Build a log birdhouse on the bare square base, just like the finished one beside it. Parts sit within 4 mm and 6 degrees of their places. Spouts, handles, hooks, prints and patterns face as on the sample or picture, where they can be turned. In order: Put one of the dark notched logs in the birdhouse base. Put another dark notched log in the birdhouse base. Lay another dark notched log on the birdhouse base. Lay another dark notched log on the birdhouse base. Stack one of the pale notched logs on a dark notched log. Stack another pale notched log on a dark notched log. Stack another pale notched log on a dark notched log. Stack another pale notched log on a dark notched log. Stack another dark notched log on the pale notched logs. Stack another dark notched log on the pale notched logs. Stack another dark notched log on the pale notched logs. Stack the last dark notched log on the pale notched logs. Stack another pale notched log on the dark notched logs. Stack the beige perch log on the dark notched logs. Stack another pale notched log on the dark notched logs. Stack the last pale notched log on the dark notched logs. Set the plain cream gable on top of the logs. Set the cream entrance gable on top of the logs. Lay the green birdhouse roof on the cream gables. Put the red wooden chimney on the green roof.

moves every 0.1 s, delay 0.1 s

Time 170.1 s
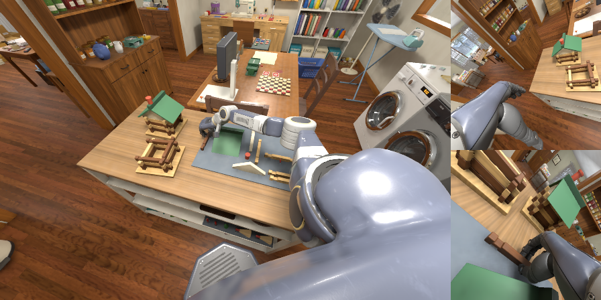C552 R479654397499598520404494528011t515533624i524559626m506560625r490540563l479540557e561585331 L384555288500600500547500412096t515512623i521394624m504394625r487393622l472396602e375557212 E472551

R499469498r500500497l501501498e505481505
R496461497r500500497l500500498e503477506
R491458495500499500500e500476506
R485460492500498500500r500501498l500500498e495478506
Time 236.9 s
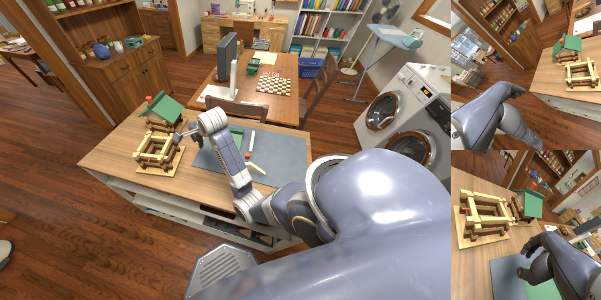C552 R477620353497600506452493587026t515526625i523568626m507568626r490540566l478539559e525628288 L384555288500600500547500412096t515512623i521394624m504394625r487393622l472396602e376557213 E472551

R540500491500517499500
R540500491499518499500
R540501492499518500500
R540502492500518500500
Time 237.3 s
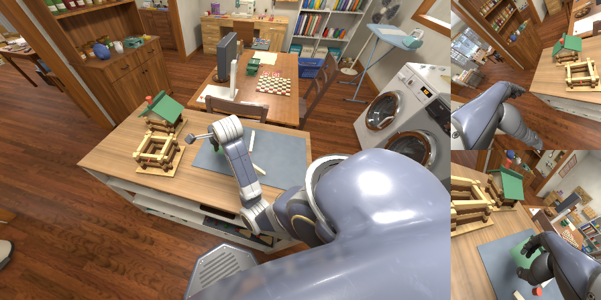C552 R495620349498600507477493597026t515526625i523568626m507568626r490540566l478539559e530631282 L384555289500600500547500412096t515512623i521394624m504394625r487393622l472396602e375557213 E472551

R541503492500518499500
R540504492500518499500
R540507492500518500500
R541511492500517500500
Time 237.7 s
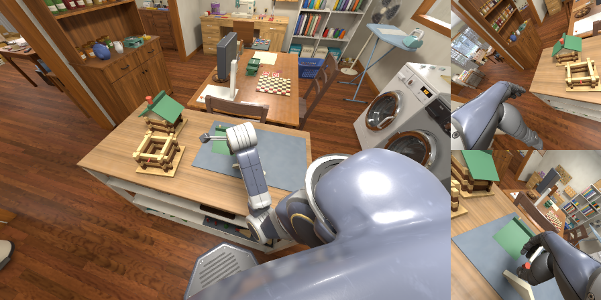C552 R510621346500600507502493600026t515526625i523568626m507568626r490540566l478539559e535633275 L384555289500600500547500412096t515512623i521394624m504394625r487393622l472396602e375557213 E472551

R538516492500514500500
R534521493500510500500
R524525494500506500500
R514526496500503499500
